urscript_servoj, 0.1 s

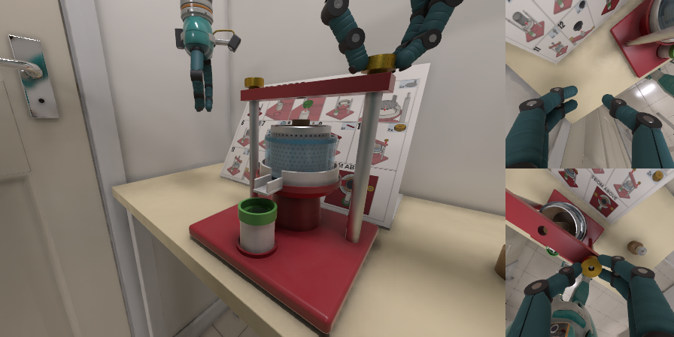R joints 154 35 -97 92 128 -79 139, 421 72 233, 0 0 -100, 53 -85 0, 20, tips 0 -18 145, 12 19 146, -12 19 146. L joints 108 99 -64 104 -73 99 -104, 465 385 202, -1 0 -100, -75 -66 1, 35, tips 0 27 146, 12 -26 147, -12 -26 147. Torso joints 363. Base. Head 34 15. Camera 170 53 174, 80 55 -26, 56 -83 0
servoj([2.6925, 0.6121, -1.6918, 1.5979, 2.2258, -1.3815, 2.4233]) # right
rq_move(214) # right
set_thumb([0.000, -0.018, 0.145]) # right
set_index([0.012, 0.019, 0.146]) # right
set_middle([-0.012, 0.019, 0.146]) # right
servoj([1.8892, 1.7237, -1.1123, 1.8238, -1.2790, 1.7365, -1.8186]) # left
rq_move(183) # left
set_thumb([0.000, 0.027, 0.146]) # left
set_index([0.012, -0.026, 0.147]) # left
set_middle([-0.012, -0.026, 0.147]) # left
set_torso([0.363])
set_base([0.000, 0.000, 0.0000])
set_head([0.5998, 0.2618])

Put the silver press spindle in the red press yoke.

servoj([2.6947, 0.6142, -1.6906, 1.5957, 2.2298, -1.3885, 2.4240]) # right
rq_move(208) # right
set_thumb([0.000, -0.020, 0.145]) # right
set_index([0.012, 0.021, 0.146]) # right
set_middle([-0.012, 0.021, 0.146]) # right
rq_move(184) # left
set_thumb([0.000, 0.027, 0.145]) # left
set_middle([-0.012, -0.027, 0.146]) # left
set_base([0.000, 0.000, -0.0001])
set_head([0.5970, 0.2613])
